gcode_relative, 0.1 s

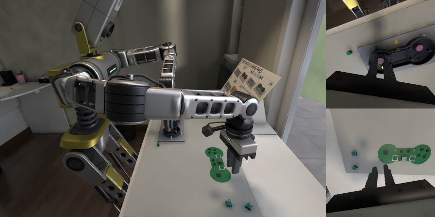R 541 -312 66, 0 0 -100, -21 98 0, 18. L 338 -43 46, 0 0 -100, 54 84 0, 16. Base. Camera 370 -725 470, -7 90 -43, 100 4 -7

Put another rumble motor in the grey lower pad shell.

T2 G91 G1 X-0.1 Y0.0 Z-3.4 A0.0 B0.0 C0.0 S0.2
